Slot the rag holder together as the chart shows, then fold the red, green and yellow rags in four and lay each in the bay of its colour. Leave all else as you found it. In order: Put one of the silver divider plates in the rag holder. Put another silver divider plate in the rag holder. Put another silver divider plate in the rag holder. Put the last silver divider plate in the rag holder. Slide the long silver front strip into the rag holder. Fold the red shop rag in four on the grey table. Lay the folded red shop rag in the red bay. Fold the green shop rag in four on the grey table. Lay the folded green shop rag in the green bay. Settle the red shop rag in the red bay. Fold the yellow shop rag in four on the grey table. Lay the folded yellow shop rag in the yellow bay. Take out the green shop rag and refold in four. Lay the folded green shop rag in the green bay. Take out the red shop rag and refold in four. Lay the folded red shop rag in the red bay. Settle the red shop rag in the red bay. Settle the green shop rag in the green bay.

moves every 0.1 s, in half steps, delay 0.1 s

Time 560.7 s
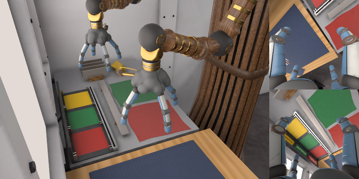C533 R455630528500600500548500412195t500390679i609500679m500609679r391500679e502565621 L515630418500600500452500588195t500610679i610500679m500390679r390500679e592590481

Re535542469
Re540546463
Re537540462
Re536538461
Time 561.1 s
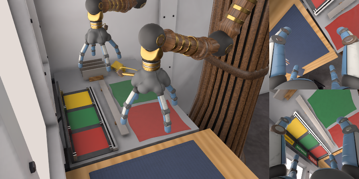C533 R455630528501600500548499412195t500390679i609500679m500609679r391500679e511574615 L515630418500600500452500588195t500610679i610500679m500390679r390500679e592590481

Re535534459
Re535532459
Re532528459
R503498498e531524460
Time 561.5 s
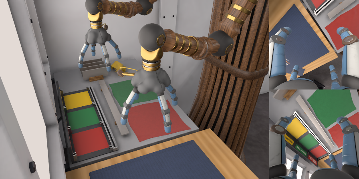C533 R455630528501600500548499412195t500390679i609500679m500609679r391500679e520582607 L515630418500600500452500588195t500610679i610500679m500390679r390500679e592590481

Re526522460
Re525520461
Re526516463
Re524512464
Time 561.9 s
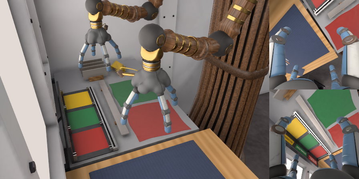C533 R455630528501600500548499412195t500390679i609500679m500609679r391500679e527586599 L515630418500600500452500588195t500610679i610500679m500390679r390500679e592590481

Re521512466
Re519512468
Re517508469
Re516506470
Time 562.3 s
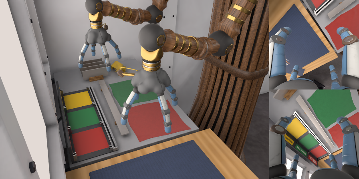C533 R455630528501600500548499412195t500390679i609500679m500609679r391500679e532589592 L515630418500600500452500588195t500610679i610500679m500390679r390500679e592590481

Re514506471
Re512506472
Re511504473
Re509502477
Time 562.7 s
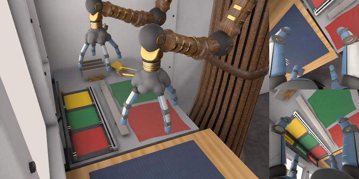C533 R455630528501600500548499412195t500390679i609500679m500609679r391500679e536591586 L515630418500600500452500588195t500610679i610500679m500390679r390500679e592590481

hold
hold
hold
R503502501 L503502501
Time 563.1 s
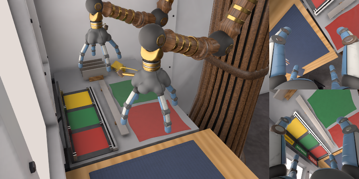C533 R455630528500600500548500412195t500390679i609500679m500609679r391500679e537591585 L515630418500600500452500588195t500610679i610500679m500390679r390500679e592590481

R503514501e498512497 L503512501e495512496
R503530501e496530498 L503530501e495530496
R503542501e496540498 L503544501e496540498
R500546500e497540499 L501548502e497540499
